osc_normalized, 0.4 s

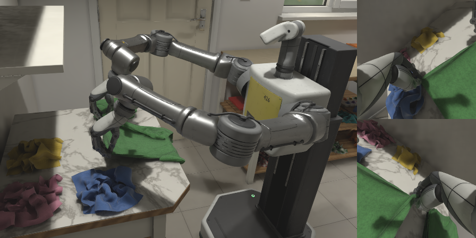R 698 -158 878, -9 1 -100, 99 -7 -9, 0, tips 18 47 132, 25 62 135, 6 59 134, -11 57 131. L 710 65 878, -9 0 -100, -99 6 9, 0, tips 18 -48 133, 25 -61 136, 6 -55 133, -11 -53 132. Base. Camera 781 905 1457, -29 -82 -49, -95 31 5

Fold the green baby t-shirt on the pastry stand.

[0.000, 0.000, 0.000, 0.000, 0.000, 0.000, 1.00, 0.000, 0.000, 0.000, 0.000, 0.000, 0.000, 0.000, 0.000, 0.000, 0.000, 0.000, 0.000, 0.000, 0.000, 0.000, 0.000, 0.000, 0.000, 1.00, 0.000, 0.000, 0.000, 0.000, 0.000, 0.000, 0.000, 0.000, 0.000, 0.000, 0.000, 0.000, 0.006, 0.000, 0.000]
